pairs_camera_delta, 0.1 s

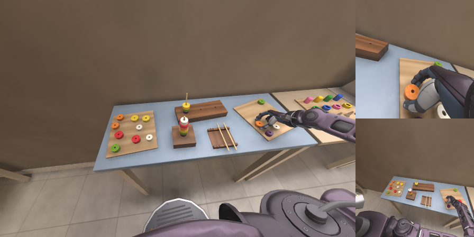R 409 25 590, -37 57 74, 13 -75 64, 39, tips 13 14 105, 20 65 105, 6 65 105, -8 34 55, -18 33 50. Base. Camera 1352, 0 -65 -76

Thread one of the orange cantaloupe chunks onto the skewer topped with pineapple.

position x=+0 y=+0 z=+0 grip=-9 thumb thumb_x=+0 thumb_y=+5 thumb_z=+0 index index_x=+0 index_y=-5 index_z=+0 middle middle_x=+0 middle_y=-5 middle_z=+0 little little_x=+0 little_y=+0 little_z=+0 | base forward=+0 left=+0 turn_left=+0.0
